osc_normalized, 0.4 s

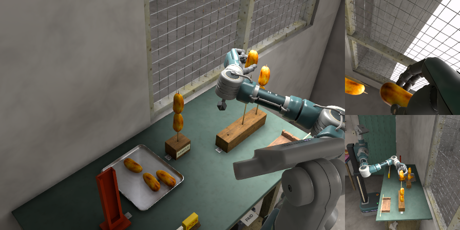R 452 -643 1216, -32 -92 -21, 94 -34 5, 29, tips 15 24 124, 24 69 125, 6 68 125, -10 43 56, -22 42 51. Base. Camera 20 372 1930, 45 -59 -67, -80 -60 0

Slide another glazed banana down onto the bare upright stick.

[-0.031, -0.066, -0.031, -0.026, 0.075, 0.038, 0.70, 0.000, 0.000, 0.000, 0.000, 0.000, 0.000, 0.000, 0.000, 0.000, 0.000, 0.000, 0.000, 0.000, 0.000, 0.000, 0.000, 0.000, 0.000]
